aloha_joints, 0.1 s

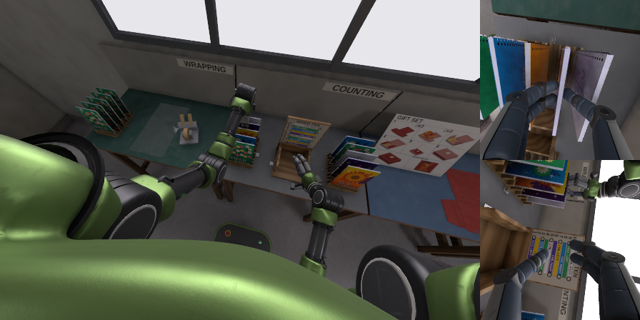R joints 5 -24 129 17 -65 -42, 493 -150 1040, 86 48 -15, 2 25 97, 29, tips 0 -24 145, 12 23 147, -12 23 147. L joints -9 32 78 -6 -78 -169, 682 135 1000, -13 -1 -99, 99 5 -13, 5, tips 0 12 145, 12 -11 147, -12 -11 147. Torso joints 706. Base. Camera 96 17 1693, 45 12 -88, 25 -97 0
[-0.155, 0.555, 1.365, -0.110, -1.355, -2.948, 0.04, 0.000, 0.012, 0.145, 0.012, -0.011, 0.147, -0.012, -0.011, 0.147, 0.089, -0.424, 2.254, 0.294, -1.142, -0.737, 0.23, 0.000, -0.024, 0.145, 0.012, 0.023, 0.147, -0.012, 0.023, 0.147, 0.706, 0.000, 0.000, 0.000]

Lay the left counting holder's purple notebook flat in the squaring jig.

[-0.156, 0.549, 1.365, -0.111, -1.348, -2.947, 0.00, 0.000, 0.009, 0.145, 0.012, -0.007, 0.147, -0.012, -0.008, 0.147, 0.358, -0.301, 2.145, 0.756, -1.300, -1.439, 0.23, 0.000, -0.024, 0.145, 0.012, 0.023, 0.147, -0.012, 0.023, 0.147, 0.707, 0.000, 0.000, 0.000]
